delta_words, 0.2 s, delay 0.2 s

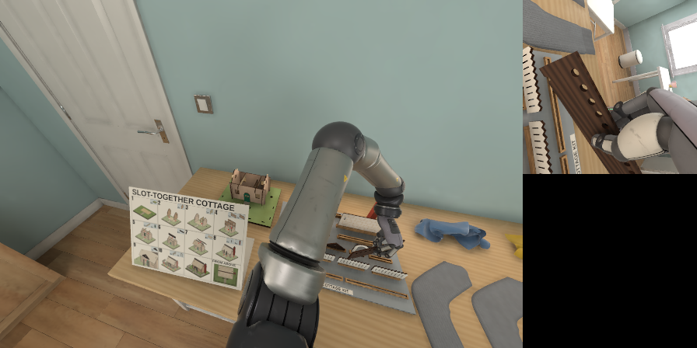R 352 520 259, -27 96 -6, 22 0 -98, 0, tips 13 33 104, 20 45 106, 6 45 105, -9 36 47. Base. Head -75 40. Camera 677, 0 64 76, 100 0 0

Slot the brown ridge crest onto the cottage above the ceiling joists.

R left 26 up 30 away 60 ccw 20t501512496i498494497m499493497r500500500 B500500500 E501500
